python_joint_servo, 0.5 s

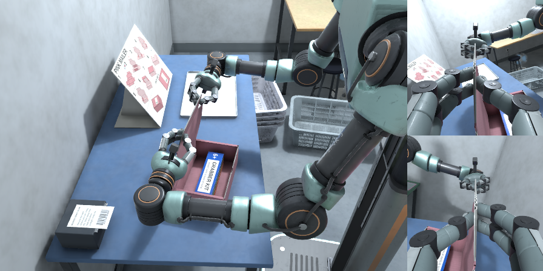R joints 13 10 79 100 -90 -18, 495 -74 273, 3 100 0, 94 -3 33, 0, tips 0 -7 144, 12 8 146, -12 6 146. L joints 17 13 72 103 -96 -20, 501 108 274, -3 -100 0, -94 3 -34, 0, tips 0 7 145, 12 -8 146, -12 -6 147. Torso joints 828. Base. Camera 278 776 877, 18 -74 -65, -98 -22 -2
right.servo_j([0.221, 0.173, 1.375, 1.738, -1.570, -0.314])
right.gripper.move(0.000)
right.move_thumb(0.000, -0.007, 0.144)
right.move_index(0.012, 0.008, 0.146)
right.move_middle(-0.012, 0.006, 0.146)
left.servo_j([0.301, 0.236, 1.255, 1.792, -1.672, -0.352])
left.gripper.move(0.000)
left.move_thumb(0.000, 0.007, 0.145)
left.move_index(0.012, -0.008, 0.146)
left.move_middle(-0.012, -0.006, 0.147)
torso.move(0.828)
base.move(0.000, 0.000, 0.000)

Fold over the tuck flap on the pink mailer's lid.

right.servo_j([0.063, 0.189, 1.493, 1.755, -1.553, -1.178])
right.move_thumb(0.000, 0.019, 0.127)
right.move_index(0.012, -0.014, 0.134)
right.move_middle(-0.012, -0.014, 0.134)
left.servo_j([0.139, 0.263, 1.383, 1.827, -1.652, -1.213])
left.move_thumb(0.000, -0.023, 0.126)
left.move_index(0.012, 0.015, 0.134)
left.move_middle(-0.012, 0.018, 0.134)
